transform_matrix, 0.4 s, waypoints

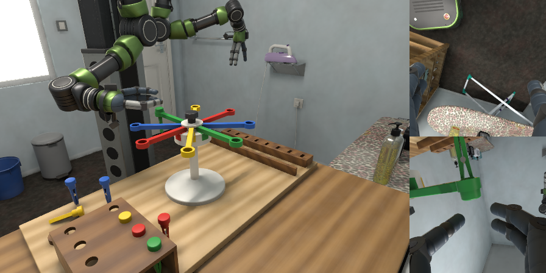R 256 -319 249, 71 70 -10, -69 71 9, 33, tips 0 -25 145, 12 24 147, -12 24 146. L 329 382 260, 0 0 -100, 17 99 0, 126, tips 0 75 145, 12 -74 147, -12 -74 147. Base. Camera 655 -944 449, -34 85 -41, 93 36 -3
right matrix: -0.134 -0.693 0.708 0.256 -0.002 0.715 0.699 -0.319 -0.991 0.092 -0.097 0.249; gripper: 0.033; thumb: 0.000 -0.025 0.145; index: 0.012 0.024 0.147; middle: -0.012 0.024 0.146
left matrix: -0.986 0.167 0.003 0.329 0.167 0.986 -0.002 0.382 -0.003 -0.002 -1.000 0.260; gripper: 0.126; thumb: 0.000 0.075 0.145; index: 0.012 -0.074 0.147; middle: -0.012 -0.074 0.147
base: 0.000 0.000 0.000

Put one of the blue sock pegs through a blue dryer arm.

right matrix: -0.137 -0.693 0.707 0.257 -0.014 0.716 0.698 -0.319 -0.990 0.086 -0.108 0.261; index: 0.012 0.025 0.147
left matrix: -0.986 0.167 0.004 0.329 0.167 0.986 -0.002 0.382 -0.004 -0.001 -1.000 0.260
